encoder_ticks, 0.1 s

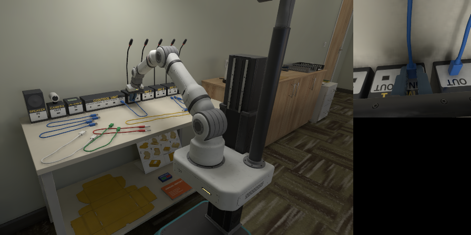R joints 96 51 67 4 37 -8, -7 -773 842, 0 -44 -90, 100 0 0, 15. Torso joints 385. Base. Camera 662 507 1301, -60 -70 -38, -77 63 3
3136,2624,2807,2096,2469,1953,15,385,0,0,2048

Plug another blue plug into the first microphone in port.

3136,2625,2802,2092,2481,1956,28,385,0,0,2048
